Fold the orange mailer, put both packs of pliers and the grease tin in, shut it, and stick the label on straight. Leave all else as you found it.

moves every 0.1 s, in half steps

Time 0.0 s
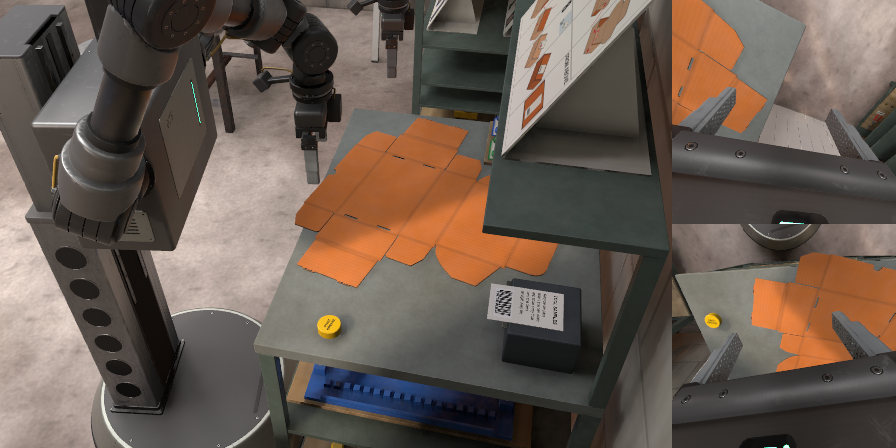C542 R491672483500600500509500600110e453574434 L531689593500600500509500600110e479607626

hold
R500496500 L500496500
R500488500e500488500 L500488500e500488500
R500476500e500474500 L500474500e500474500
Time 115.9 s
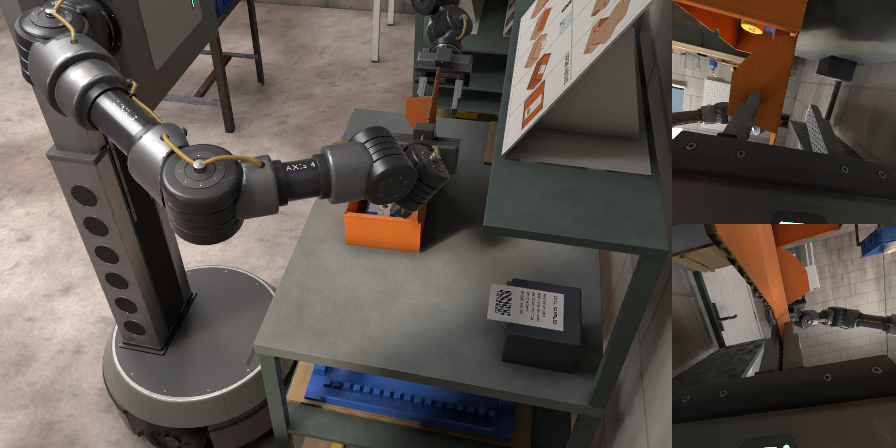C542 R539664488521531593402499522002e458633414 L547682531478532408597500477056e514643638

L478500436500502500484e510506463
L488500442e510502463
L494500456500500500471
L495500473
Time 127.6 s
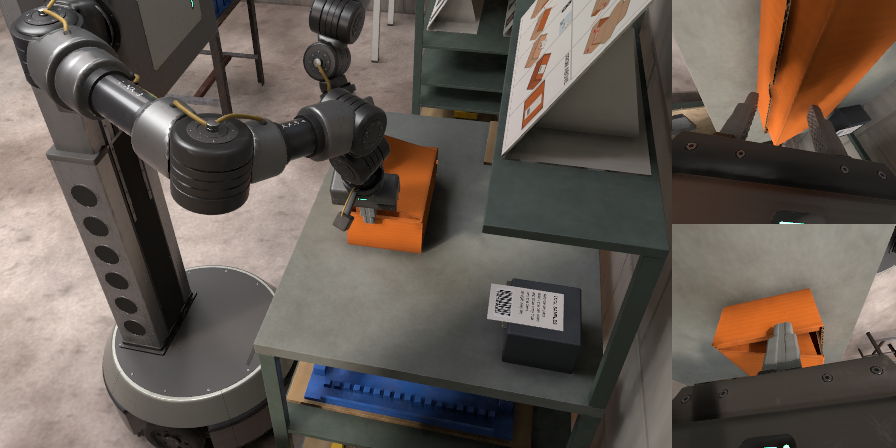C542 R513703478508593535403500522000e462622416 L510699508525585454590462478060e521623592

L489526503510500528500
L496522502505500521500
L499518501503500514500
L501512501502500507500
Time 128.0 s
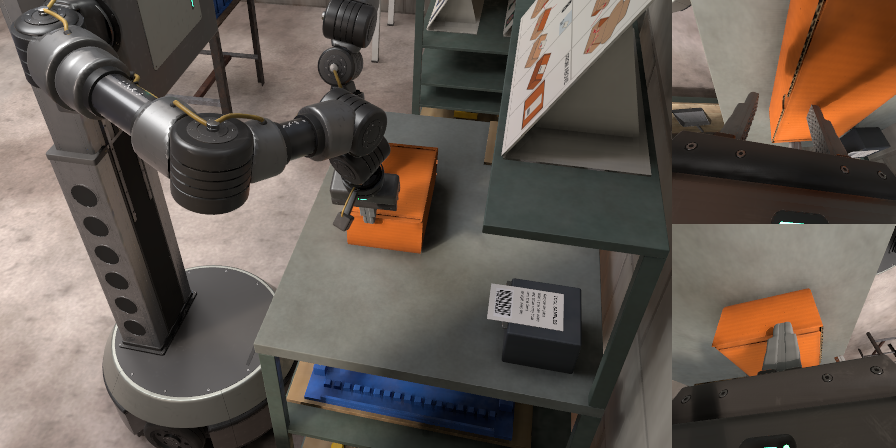C542 R513703478508593535403500522000e462622416 L509704508511590459595478477060e521626593

L501506501502500504500
hold
hold
R500504500 L503498500
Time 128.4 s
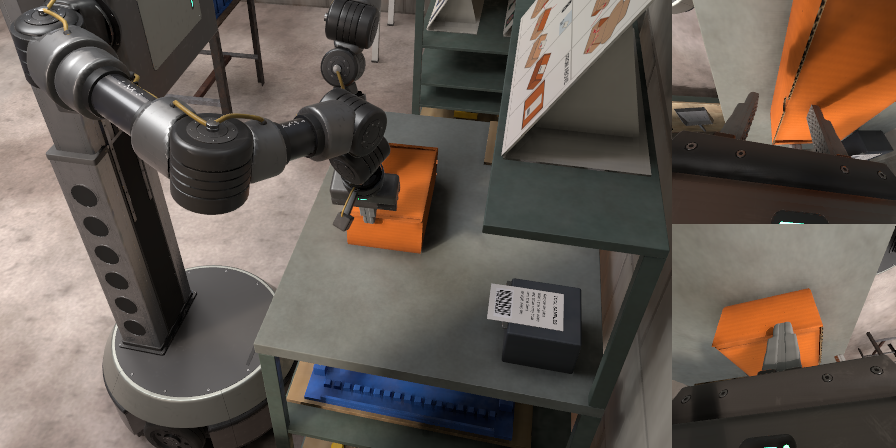C542 R513703478508593535403500522000e462622416 L509704508510591459595479477060e521626593

R499498499499500501524 L503492500500500500460
R501486496500500497500 L503482500500500500460
R505472488498498490500 L503474500500500500460
R517466464495496470500 L507470498500500500460
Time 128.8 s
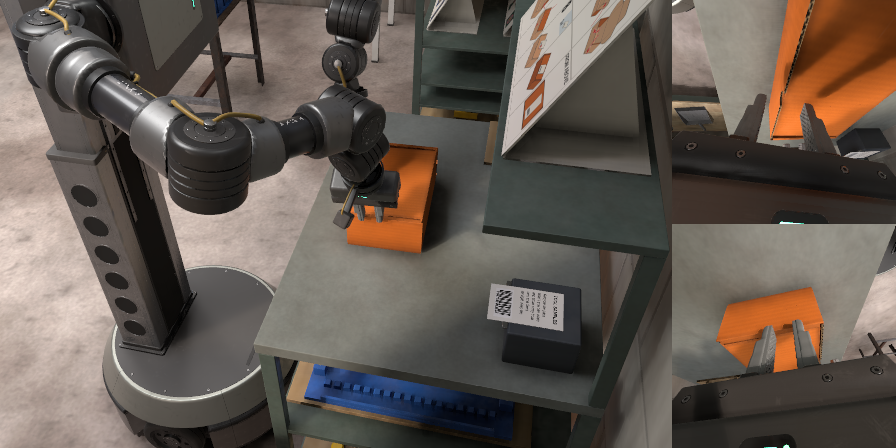C542 R514700477511593534402503522024e461620414 L509701508510591459595480477036e521624593

R529468439492496449500 L517470499501500501464
R537468425492494438500 L543470507506498505500
R541470421490494434500 L566472517512498511500
R543474418490494431500e396530442 L586472528515498514500e503456503
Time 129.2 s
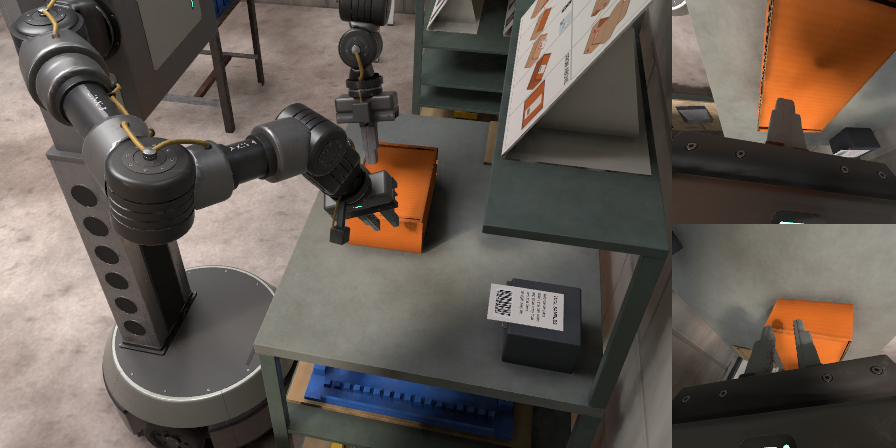C542 R521693462547583530412544516024e444622401 L518695510506593463596484477000e522618595

R546478417490494431500 L593474534518500516500
R550488416489494433500 L588474532518500516500
R556500413490494434500 L575478528515498514500
R560512411490494434500 L549486518510498507500
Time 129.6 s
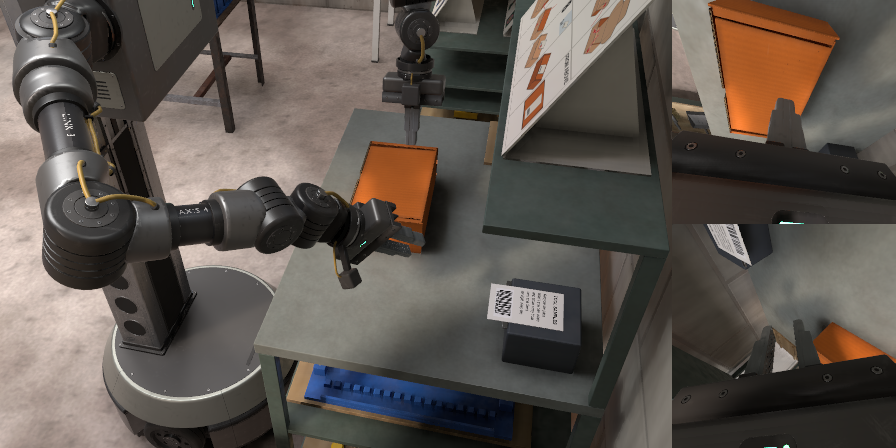C542 R532691444580554527443582508024e426632394 L536689517495597475597499476000e521610591

R563518414490496434500 L521496506
R562524418490496437500 L507500504
R558528428491496445500e536584544 L503500503500500500500
R548534454493498461500e546574551
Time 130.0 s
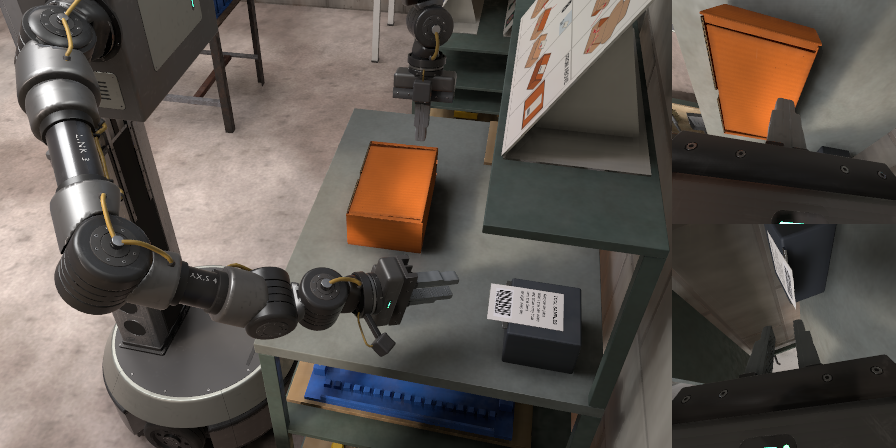C542 R545695426594517528482598500024e427649400 L539688518494597477597500476000e521609590

R537536480496498478500
R522526496500500489500
R510514501
hold
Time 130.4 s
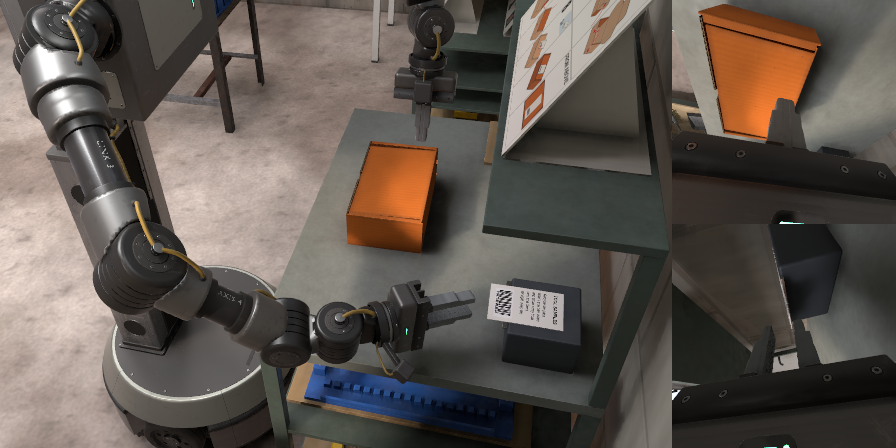C542 R551701423596507528493600498024e433658407 L539688518494597477597500476000e521609589

R501502501500500500500 L497500500
hold
hold
R512504505
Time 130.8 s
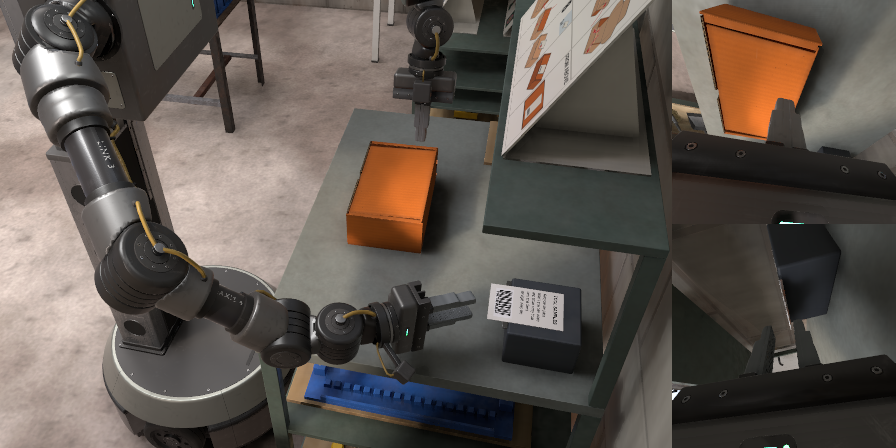C542 R551701423596507528493600498024e434658407 L539689518494597477597500476000e521609590

R523506508
R533508511
R540508513
R539506511
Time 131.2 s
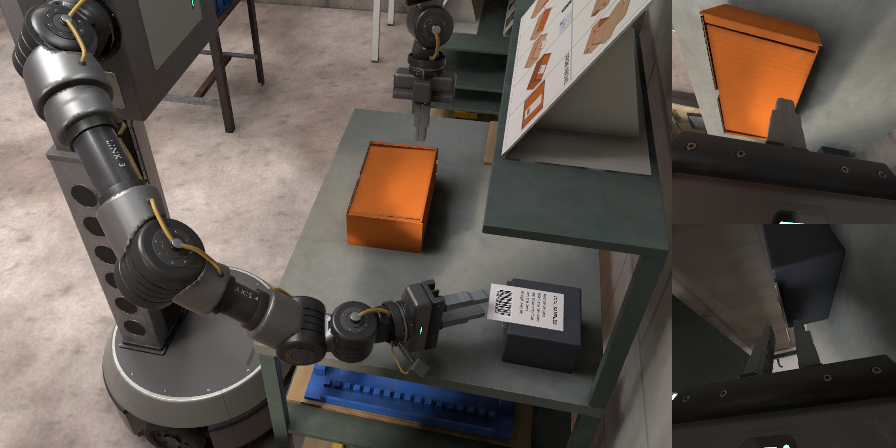C542 R557703426596507529493600498024e440661412 L539689518494597477597500476000e521609590

R532504510
R519502506
R509500502
hold
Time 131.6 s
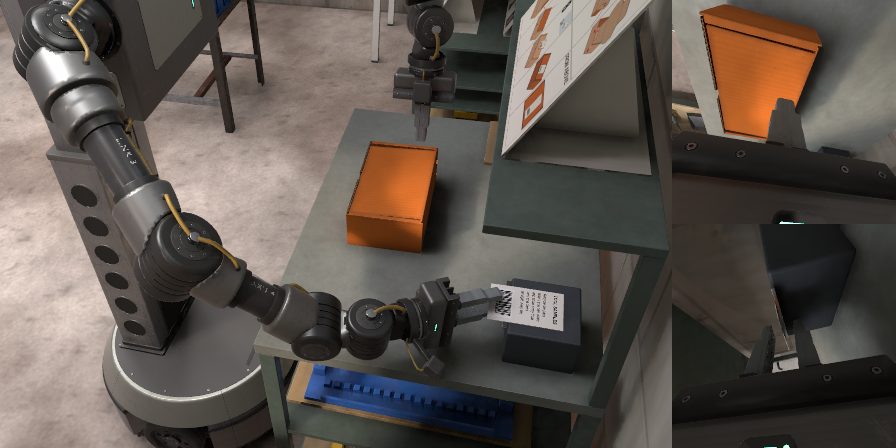C542 R562704427596507528493600498024e444662416 L539689518494597477597500476000e521609590

hold
R499500501500500500476
hold
hold
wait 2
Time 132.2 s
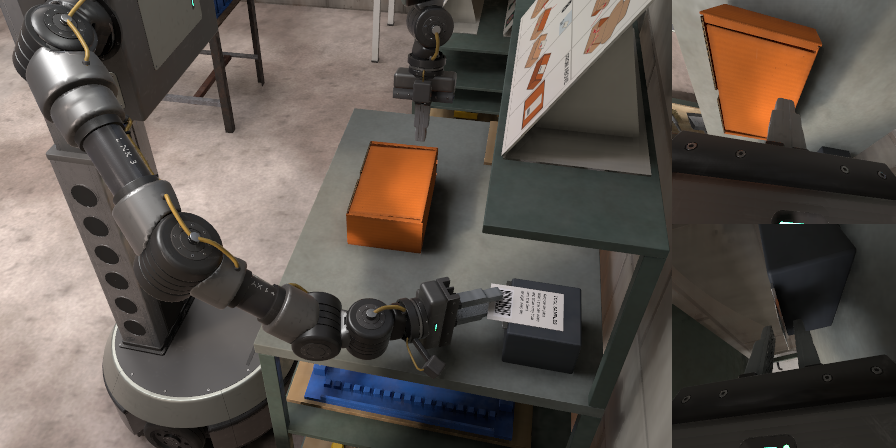C542 R562704427596507528493600498023e444662416 L539689518494597477597500476000e521609590

hold
hold
hold
hold
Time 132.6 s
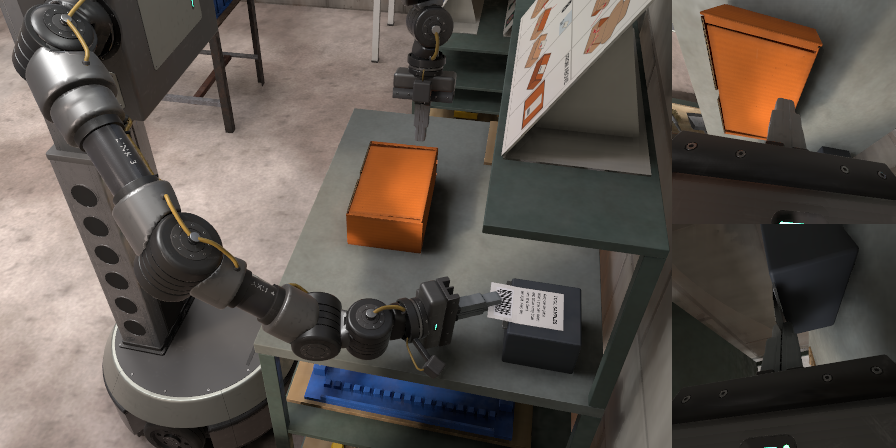C542 R562703427596506528494600499000e444662416 L539688518494597477597500476000e521609590

hold
R500502500
R499496501
R496486502
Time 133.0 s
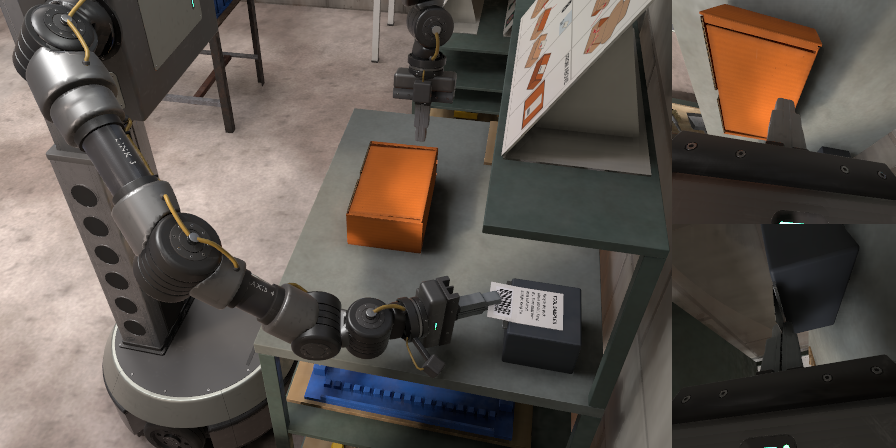C542 R562702427596507528493600499000e443662416 L539689518494597477597500476000e521609590

R490472502
R483460504
R474452511
R465448520
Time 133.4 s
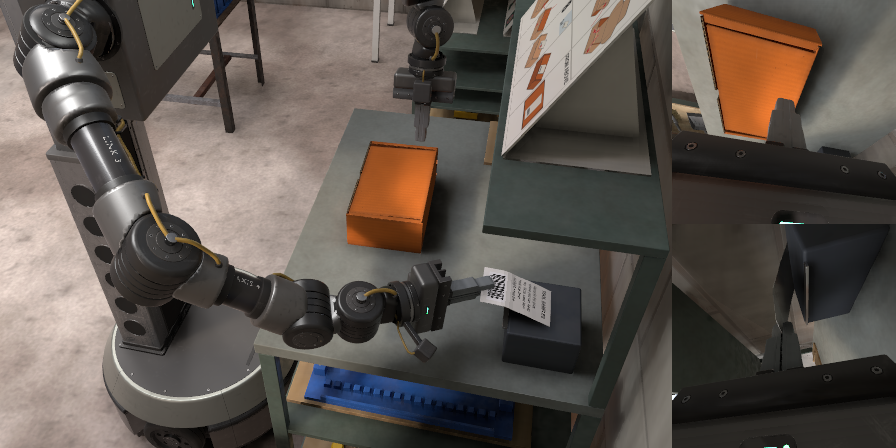C542 R558694429596507528493600498000e439656409 L539689518494597477597500476000e521609590

R458454537500498500500
R453462551500496500500e469470469
R449476567
R447484579500496500500
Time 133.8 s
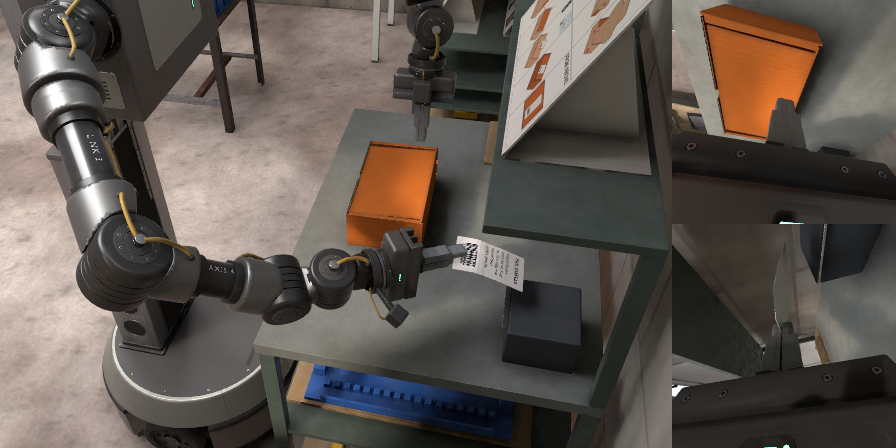C542 R547687441595508530493600498000e431650402 L539689518494597477597500476000e521609590

R444490584500496500500
R444490584
R447492584501496499500
R451494585
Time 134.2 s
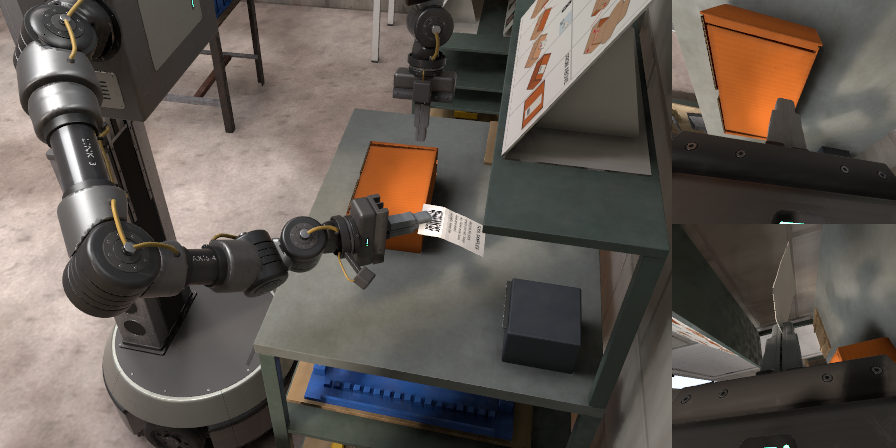C542 R535685459595507532493600498000e427652401 L539688518494597477597500476000e521609590

R455498587e508522512
R462500585499498499500
R468502588
R468504588
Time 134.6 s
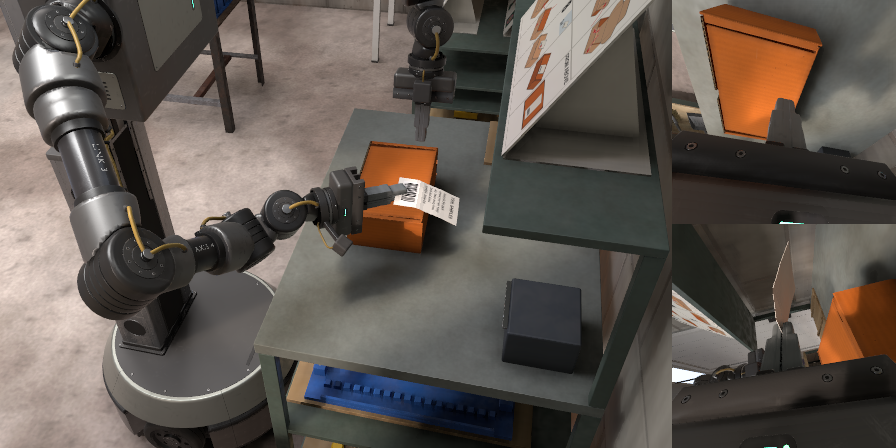C542 R527685478594507532493600497000e429658405 L539689518494597477597500476000e521609590

R468506588
R470506586
R468506588e520554552
R471506582
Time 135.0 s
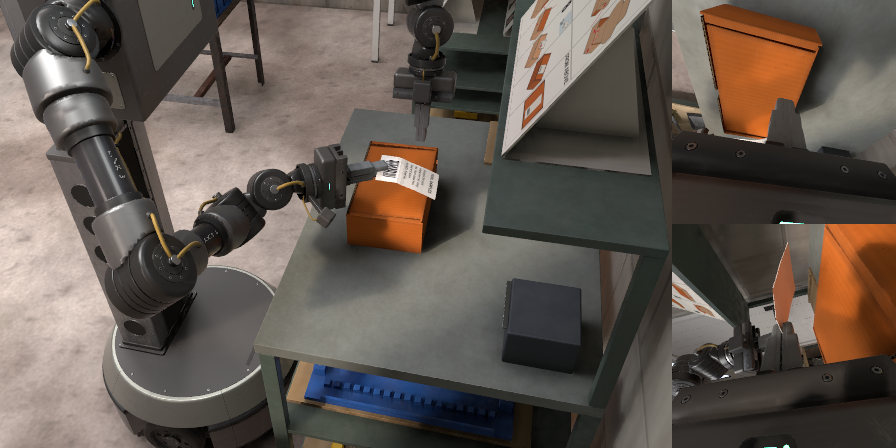C542 R521686496594507533493600497000e433669414 L539688518494597477597500476000e521609590

R480512560
R486516536
R494512516
R499506504
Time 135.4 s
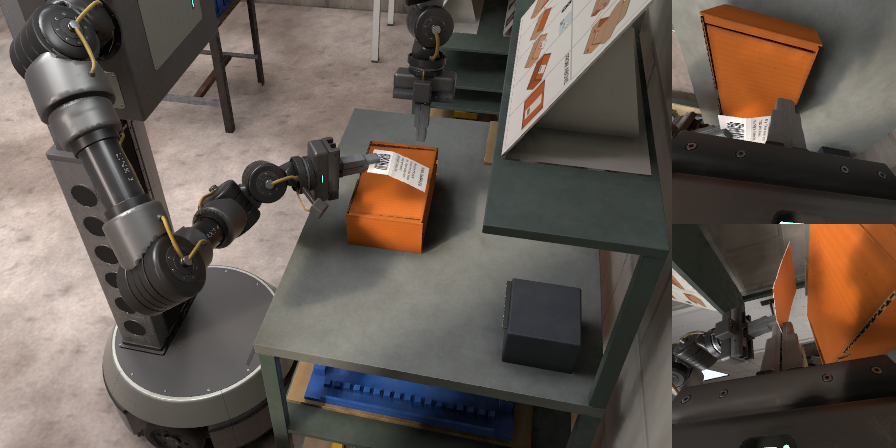C542 R518689503594507532493600497000e434677421 L539689518494597477597500476000e521609590

R500502500
hold
hold
R499506501
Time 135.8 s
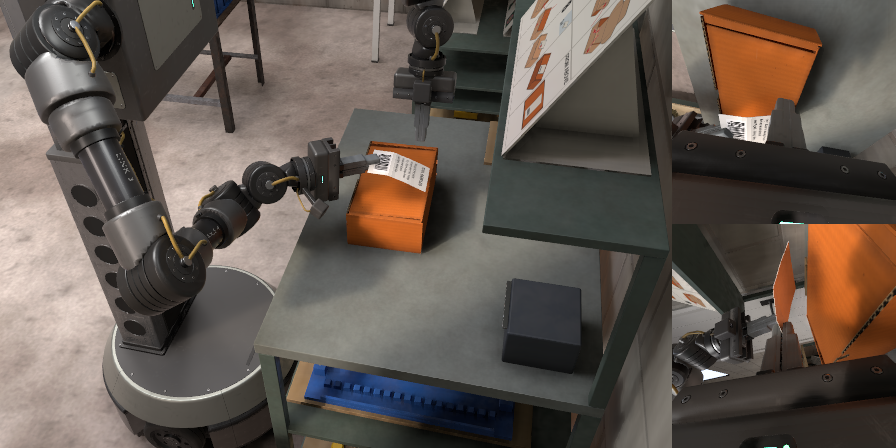C542 R518689503594507533494600497000e434677422 L539689518494597477597500476000e521609590

R497514503500498500500
R497520503
R496522502500498500500 L500500497
R496522502 L498506485
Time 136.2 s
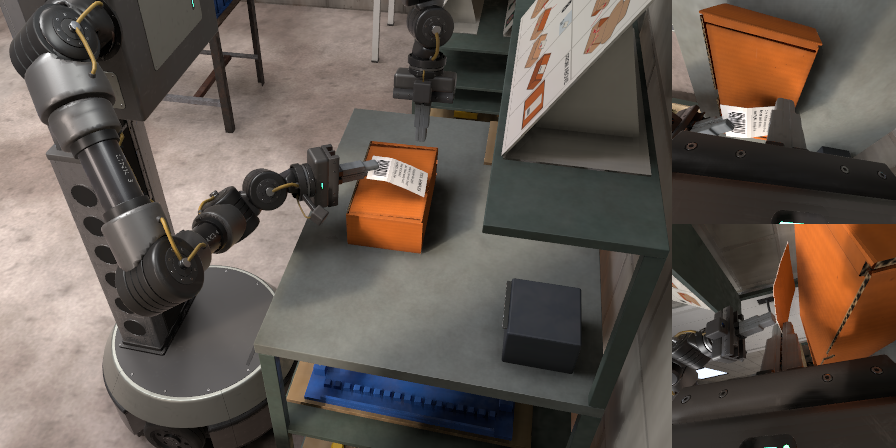C542 R517694504594507534494600497000e433678422 L539689517494597477597500476000e521609589

R496520502 L493514469
R493518502 L489526444
R493516502 L487534428
R494516500 L487538431
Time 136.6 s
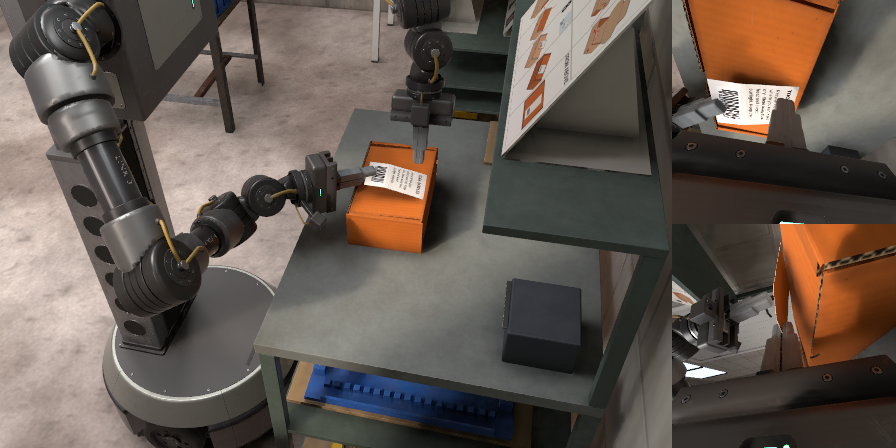C542 R516698504594507534494600497000e431680423 L537695505494597477597500476000e518612578

R494516500 L489538444
R493510502 L493536469
R496504502 L498530490
L501524501
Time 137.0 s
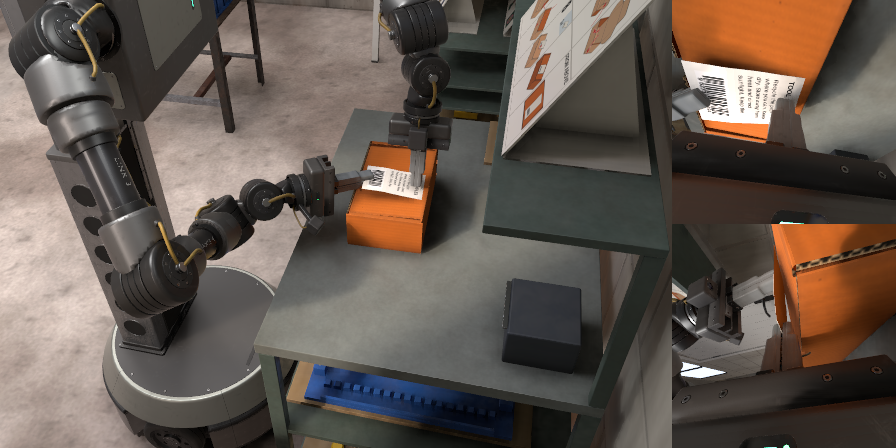C542 R515699504594507534494600497000e430681424 L536702499494597477597500476000e514618569

L501514501
hold
L501510501
hold
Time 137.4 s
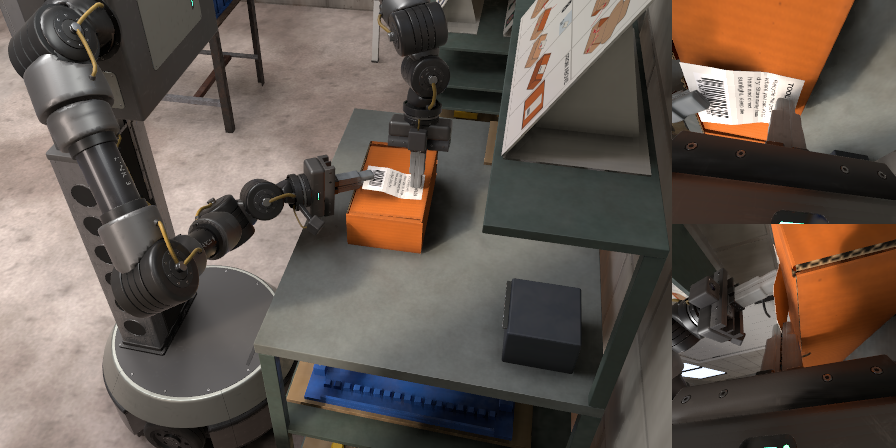C542 R515699504594507534493600497000e430681424 L536702499494597477597500476000e514619569

hold
R500500500500500500513
Re507496498
hold
R500504500
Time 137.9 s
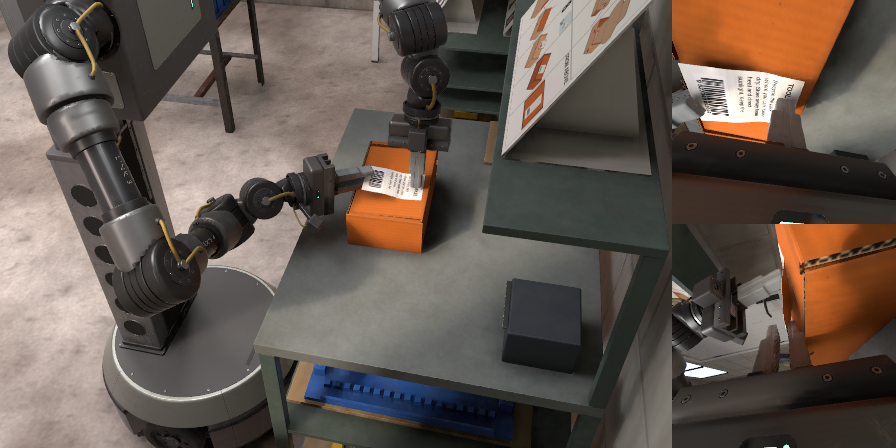C542 R515698504594506534494600498012e431680424 L536702499495597476597500476000e514619569

R500506500
R500504500
R496502499
R486500495
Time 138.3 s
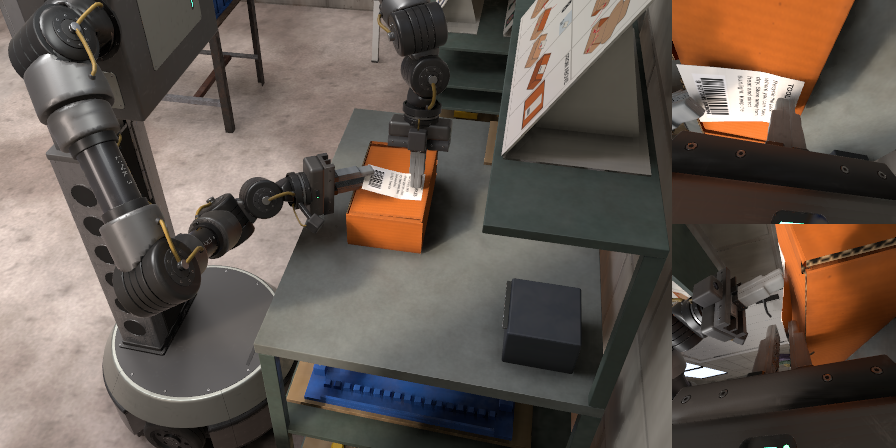C542 R515698504594507534494600497013e431680423 L536702499494597476597500476000e514619569

R474496484500500503500 L500506500
R466490472499500507500 L500502500
R471480452495498512500 L493500502
R480472430492498520500 L482496505
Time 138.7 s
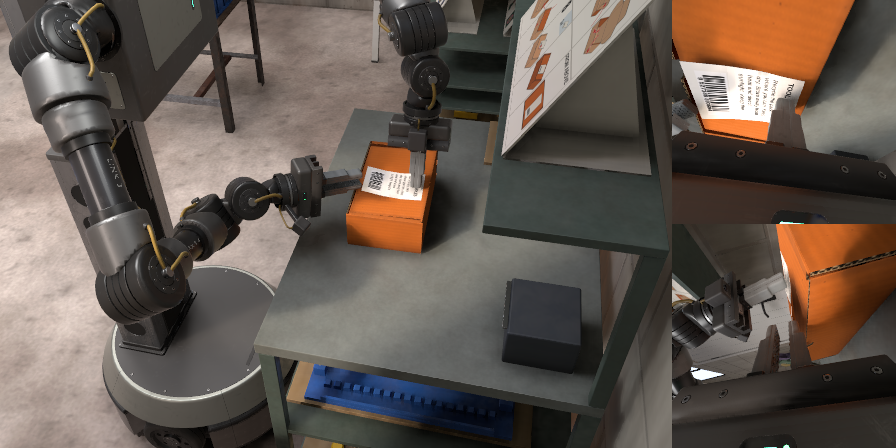C542 R509696498593512534489599496013e426676416 L535702499494597477597500476000e514619569

R487464414490498526500 L475496507
R488460410490498529500e481368412 L475502507
R488460410490498529540e475354417 L482508505
R491460410490498529540 L492512503
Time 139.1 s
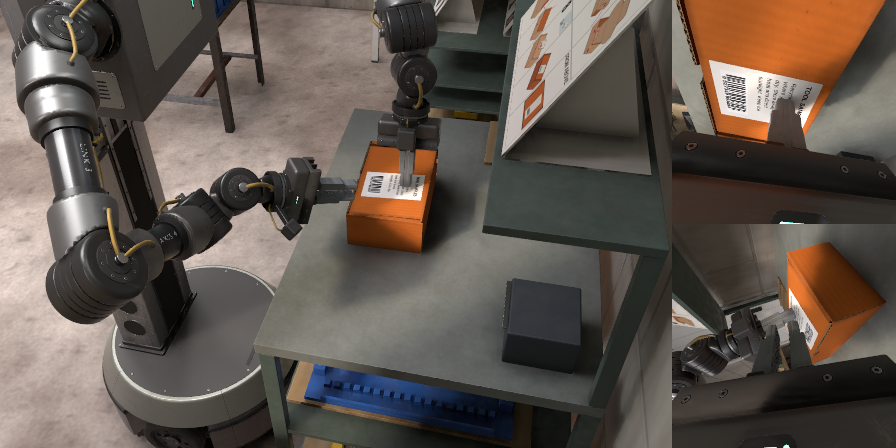C542 R506688480589532533470595488013e421650398 L531702500495597477597500476000e516619573

R491464413490498526540
R491470418490498526540 L496508502
R493478442492498520540 L493504502
R499490472496500510540 L487498505
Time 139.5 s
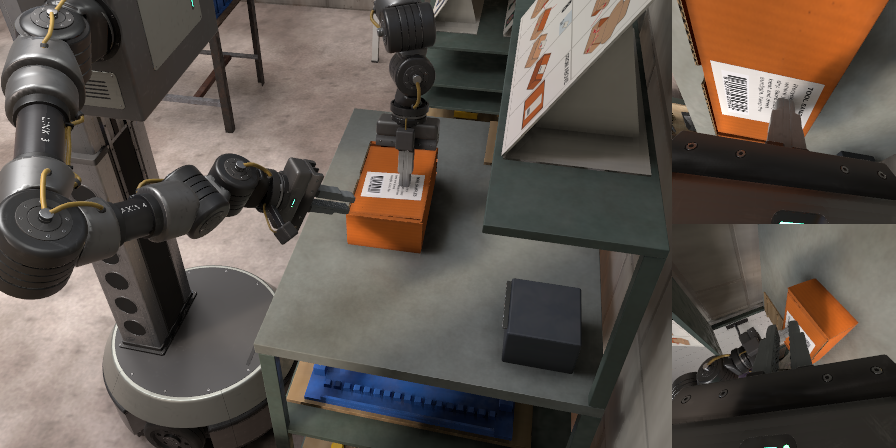C542 R504681463581549532455587482017e412628390 L530702500495597477597499476000e516619573

R501496490499500504540 L480496506e506492508
R500498500500500503529 L473498508
R500498500500500500500 L475504507
L486510503
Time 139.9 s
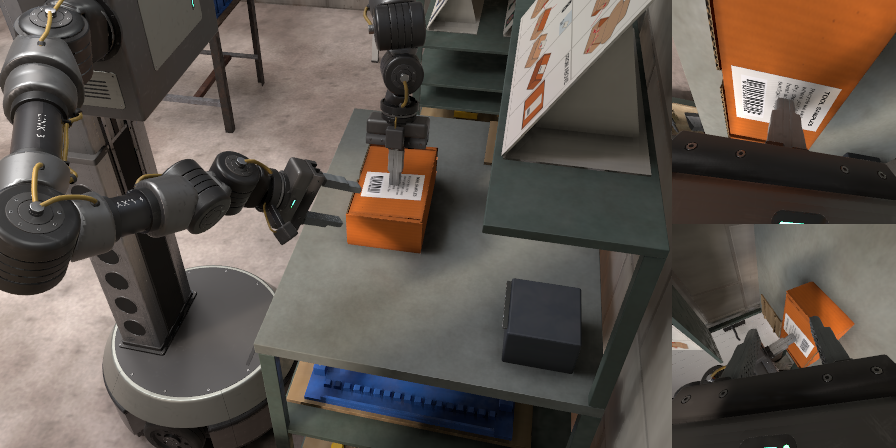C542 R504681462581550531453586482060e412627390 L525702502494597477597500476000e517619576

L497510500
hold
L497506500
L494500500
L483496504
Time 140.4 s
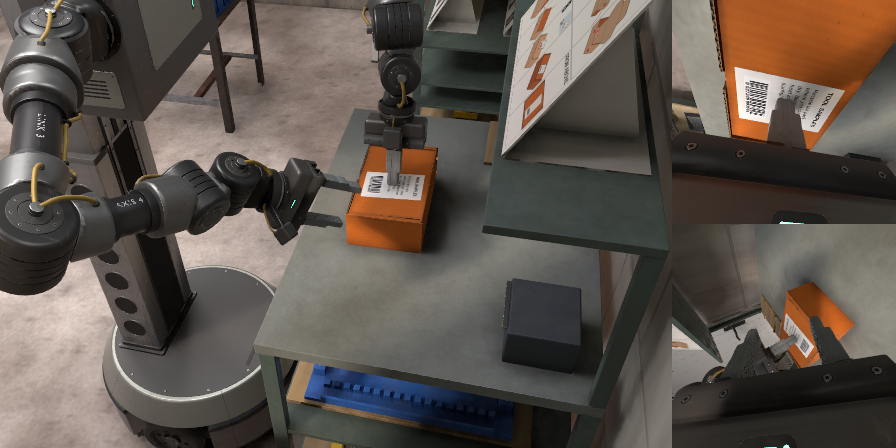C542 R504681462581550531453587482060e412627390 L525702502495597477597500476000e517619576

L471496508
L471502508
L483510506
L494512503
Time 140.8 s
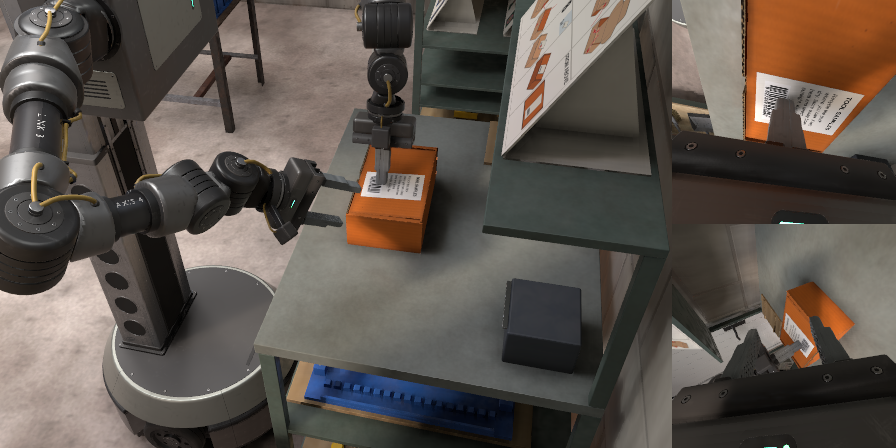C542 R504681462581550531453587482060e412627390 L520703503495597476597500476000e518620578

L499510501
L499508501
L497502500
L489498503
L475496507
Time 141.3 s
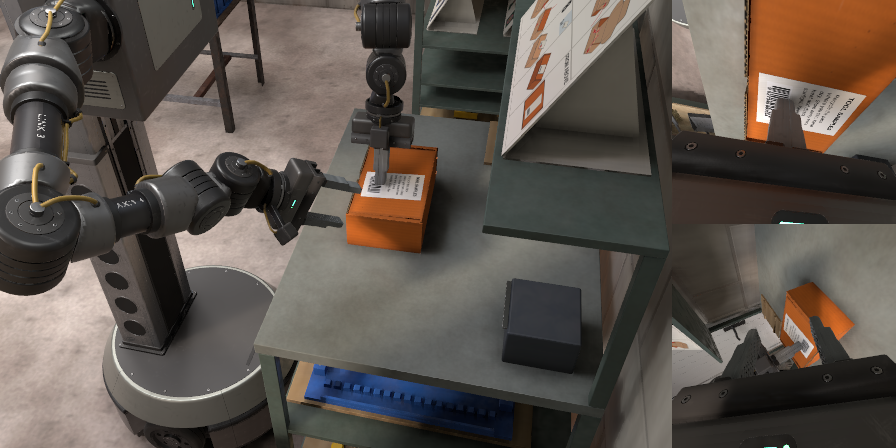C542 R504681462581550531453587482060e412627390 L519703503494597477597500476000e518620578

L472498507
L479506505
L489512503
L496510502
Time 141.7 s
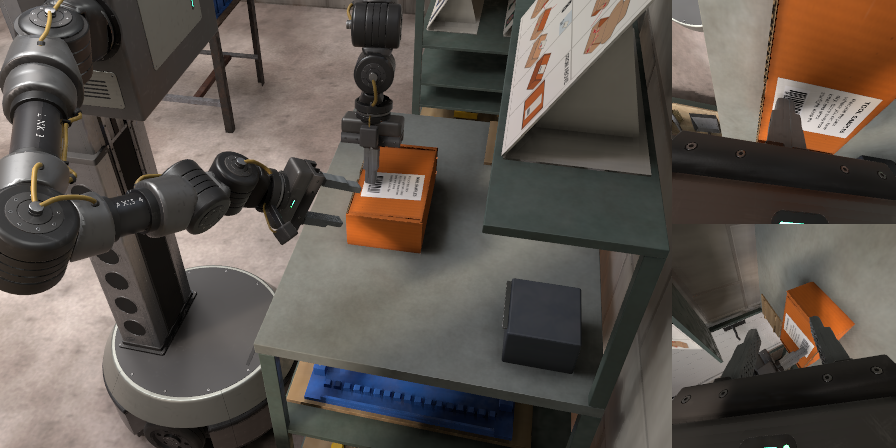C542 R504681462581550531453587482060e412627390 L514703504495597476597499477000e518621580

L499506501
L499500501
L499488513501502499540
L503472532501506496540
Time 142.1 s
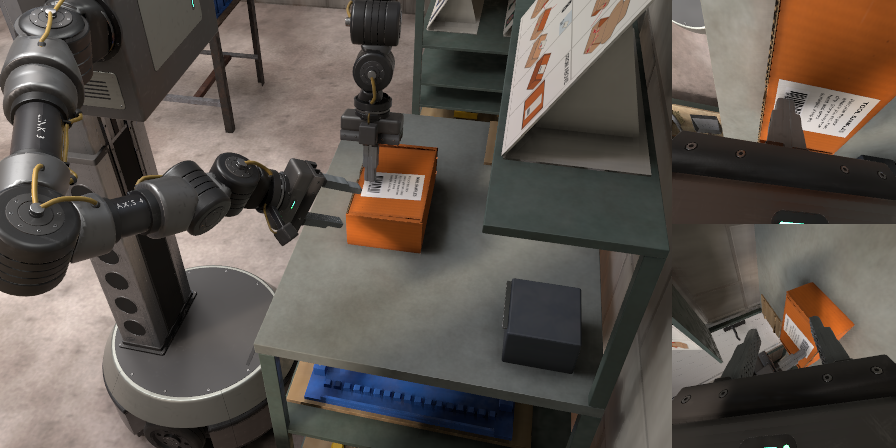C542 R504681462581550531453587482060e412627390 L514701506495597477597499475000e518620581

L505460559500512492540e516462556
L509458585498518487540
L511458600497520486540
L513460604498520487538
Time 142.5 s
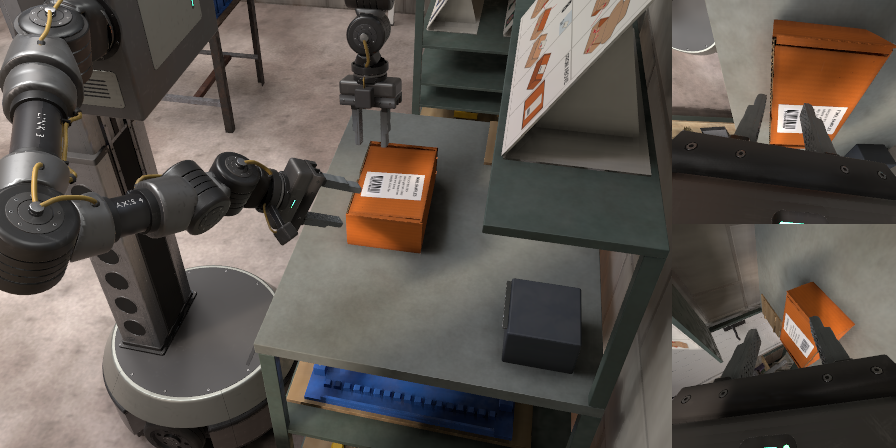C542 R504681462581550531453587482060e412627390 L516692525502597475592489463049e522613597

L514458603499522486500
L511458600499522486500
L510460599498520485500e489464607
R499500501 L509466587498518487500
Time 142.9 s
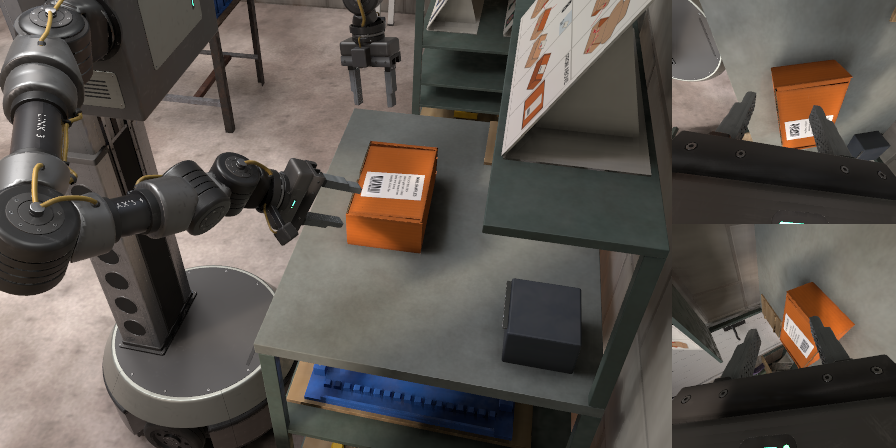C542 R504681462581550531453587482060e412627390 L519684546509596473584478450066e522605620

L507474566500514492500
L504486534501508496500
L502496510
hold
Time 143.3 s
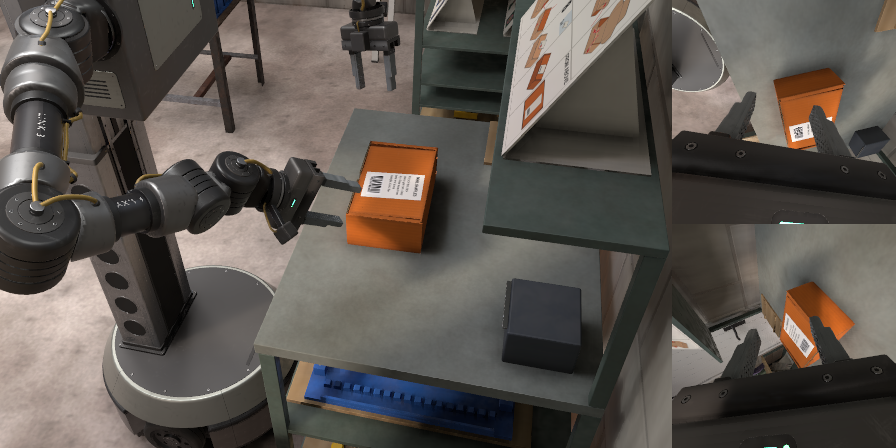C542 R504681462581550531453587482060e412627390 L520681553510596473580476446066e519603630

hold
hold
hold
hold
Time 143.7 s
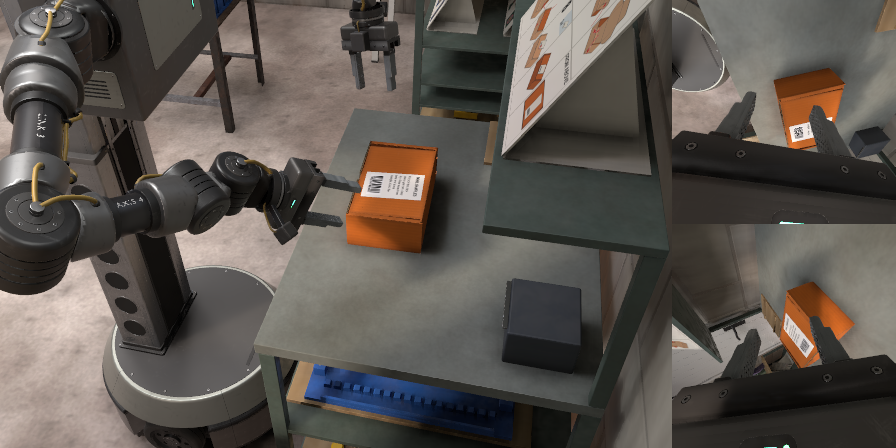C542 R504681462581550531453587482060e412627390 L520681553510596473581476446066e519603630

hold
hold
hold
hold
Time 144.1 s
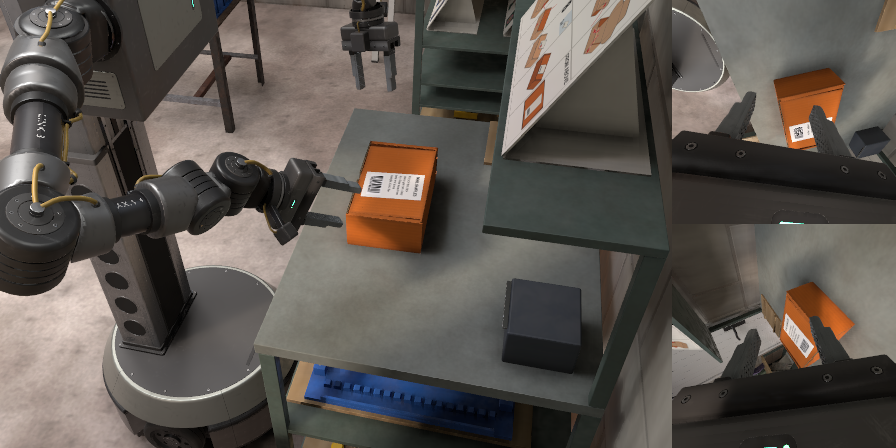C542 R504681462581550531453587482060e412627390 L520681553510596473581476446066e519603630

hold
hold
hold
hold
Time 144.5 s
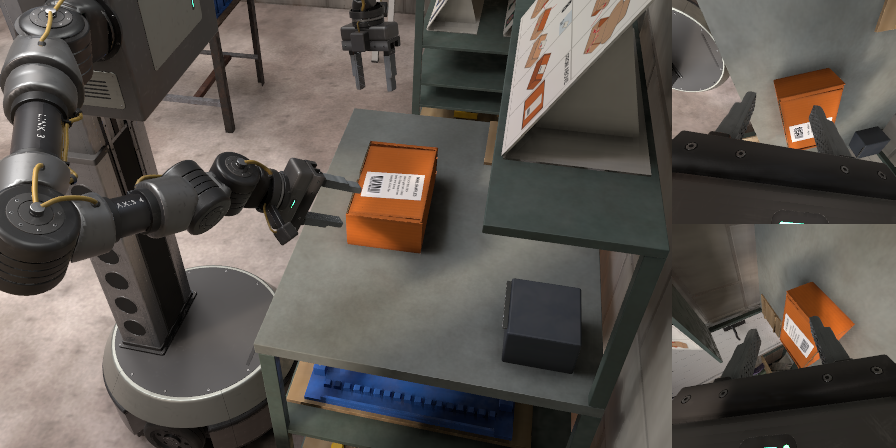C542 R504681462581550531453587482060e412627390 L520681553510596473581476446066e519603630

hold
hold
hold
hold
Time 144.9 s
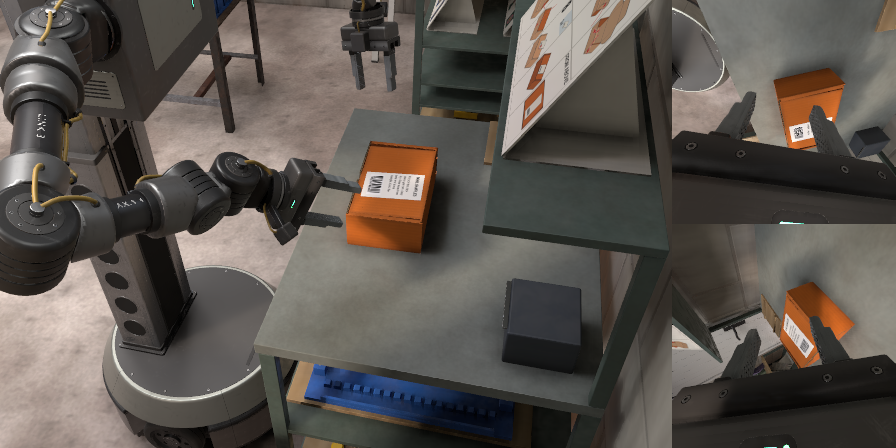C542 R504681462581550531453587482060e412627390 L520681553510596473581476446066e519603630

done
